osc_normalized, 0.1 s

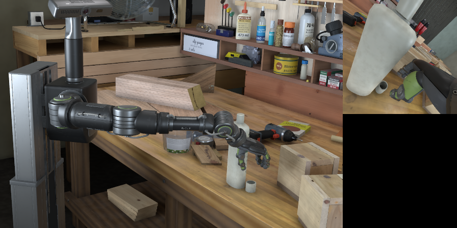R 712 -93 110, 7 18 -98, 87 47 15, 48, tips 16 17 113, 24 79 114, 6 83 114, -11 84 111, -28 82 97. Camera 701 -1643 731, -17 94 -29, 98 18 3

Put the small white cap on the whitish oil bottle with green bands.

[0.001, 0.000, -0.056, 0.000, 0.000, 0.000, -0.15, 0.000, 0.000, 0.000, 0.000, 0.000, 0.000, 0.000, 0.000, 0.000, 0.000, 0.000, 0.000, 0.000, 0.000, 0.000]
